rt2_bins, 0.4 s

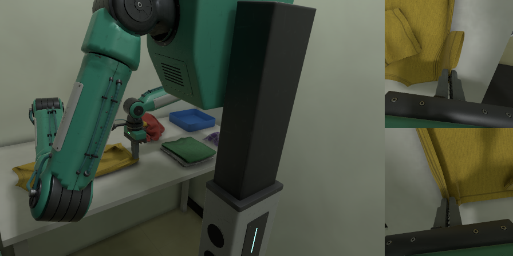R 412 52 41, -4 0 -100, 100 0 -4, 3. L 369 363 96, 0 0 -100, -100 0 0, 4. Base. Camera -491 520 603, 70 -60 -38, -62 -78 9

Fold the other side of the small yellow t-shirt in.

0 139 128 131 128 139 128 255 161 127 138 128 135 128 241 128 128 128
